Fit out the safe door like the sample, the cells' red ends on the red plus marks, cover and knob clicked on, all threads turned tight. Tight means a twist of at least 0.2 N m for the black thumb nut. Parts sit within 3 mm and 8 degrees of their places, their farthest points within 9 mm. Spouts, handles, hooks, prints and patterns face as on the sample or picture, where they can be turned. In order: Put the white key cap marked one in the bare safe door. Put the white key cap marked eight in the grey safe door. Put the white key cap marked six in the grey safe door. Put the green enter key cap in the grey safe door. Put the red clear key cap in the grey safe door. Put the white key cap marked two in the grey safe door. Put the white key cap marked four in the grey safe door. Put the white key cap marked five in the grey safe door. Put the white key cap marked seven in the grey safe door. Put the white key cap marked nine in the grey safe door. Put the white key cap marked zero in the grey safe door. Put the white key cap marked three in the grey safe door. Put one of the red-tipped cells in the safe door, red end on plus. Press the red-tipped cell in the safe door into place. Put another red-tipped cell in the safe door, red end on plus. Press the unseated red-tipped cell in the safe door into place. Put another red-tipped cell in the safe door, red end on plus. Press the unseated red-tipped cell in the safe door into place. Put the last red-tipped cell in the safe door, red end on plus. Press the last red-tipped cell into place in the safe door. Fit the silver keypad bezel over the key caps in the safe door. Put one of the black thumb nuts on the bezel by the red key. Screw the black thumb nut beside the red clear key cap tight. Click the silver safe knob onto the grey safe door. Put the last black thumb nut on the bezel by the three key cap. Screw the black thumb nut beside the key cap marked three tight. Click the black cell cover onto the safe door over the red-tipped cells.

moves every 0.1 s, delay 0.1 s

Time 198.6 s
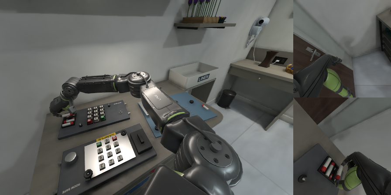C535 R391607354484592536408499462030t515515625i515575626m506545563r490542557l478542551e495556344 L362566188500600500581500441096t515512623i521394624m504394625r487393622l472396602e414562123 E446535

hold
hold
hold
hold
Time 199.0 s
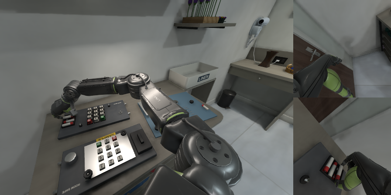C535 R391610354484592536408499462030t515515625i515575626m506545563r490542557l478542551e495557344 L362566188500600500581500441096t515512623i521394624m504394625r487393622l472396602e414562123 E446535

hold
R501499500
R502499500
R503499500
hold
Rt502511498i500490498r500501499
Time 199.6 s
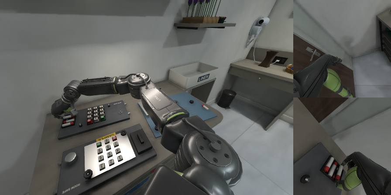C535 R391610354484592536408499462030t515515625i515575626m506545563r490542557l478542551e495557344 L362566188500600500581500441096t515512623i521394624m504394625r487393622l472396602e414562123 E446535

hold
hold
R501500500
R500501500500501500500
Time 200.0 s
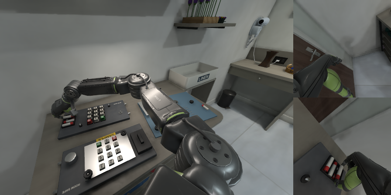C535 R391610354484592536408499462030t516515624i514575625m506545563r490543556l478542551e495557344 L362566188500600500581500441096t515512623i521394624m504394625r487393622l472396602e414562123 E446535

R500503500
R501504500
R501503501t499511499i502490499
hold
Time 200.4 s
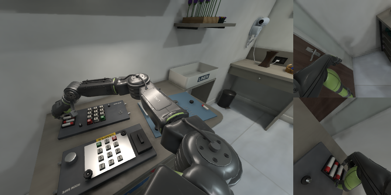C535 R391612354484592537407499463030t516515624i514575625m506545563r490543556l478542551e495558344 L362566188500600500581500441096t515512623i521394624m504394625r487393622l472396602e414562123 E446535

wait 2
Rt500505499i500495499
Rt501500500i499500500
Rt500498500i500502500
Rt500496500i500504500
